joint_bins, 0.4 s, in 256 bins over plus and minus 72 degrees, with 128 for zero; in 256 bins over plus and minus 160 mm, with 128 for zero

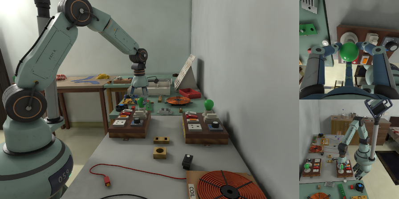R joints -49 25 98 -7 53 168, 324 383 119, 0 0 -100, -42 -91 0, 39, tips 0 -28 146, 24 13 146, -24 13 146. Torso joints 279. Base. Camera 498 -531 416, -13 95 -29, 99 12 -5

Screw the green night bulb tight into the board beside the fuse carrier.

128 128 128 128 128 129 81 128 117 131 141 135 132 115 135 132 128 128 128 128
